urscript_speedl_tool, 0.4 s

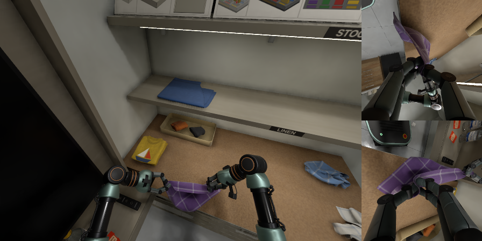R 132 642 258, -54 84 1, -84 -54 0, 0, tips 0 -15 143, 12 -3 144, -12 -4 145. L -64 642 269, 80 59 11, 15 -37 92, 0, tips 0 1 144, 12 -3 148, -12 -1 146. Base. Head 0 42. Camera 1619, 0 67 74, 100 0 0

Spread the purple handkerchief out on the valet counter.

speedl(in_tool([-0.004, 0.000, 0.002, 0.00, 0.00, 0.00]), a=5) # right
rq_move(255) # right
set_thumb([0.000, 0.000, 0.000]) # right
set_index([0.000, 0.000, 0.000]) # right
set_middle([0.000, 0.000, 0.000]) # right
speedl(in_tool([0.003, 0.003, 0.000, 0.00, 0.00, 0.00]), a=5) # left
rq_move(255) # left
set_thumb([0.000, 0.000, 0.000]) # left
set_index([0.000, 0.000, 0.000]) # left
set_middle([0.000, 0.000, 0.000]) # left
set_base([0.052, 0.034, -0.355])
set_head([0.00, 0.00])
